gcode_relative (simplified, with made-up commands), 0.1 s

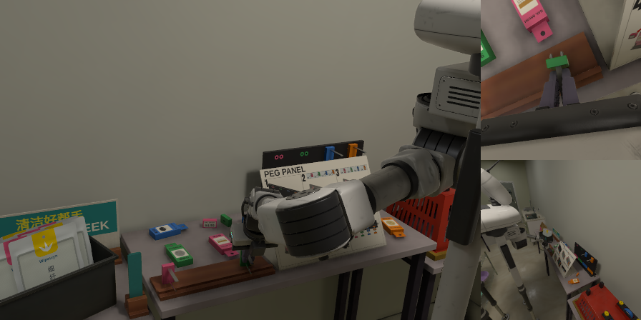R 630 114 50, 42 -24 -87, -49 -87 0, 7. Base. Camera -145 892 702, 68 -65 -34, -68 -73 4

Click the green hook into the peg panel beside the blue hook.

G91 G1 X1.5 Y-1.7 Z17.0 A0.0 B0.0 C0.0 S0.0
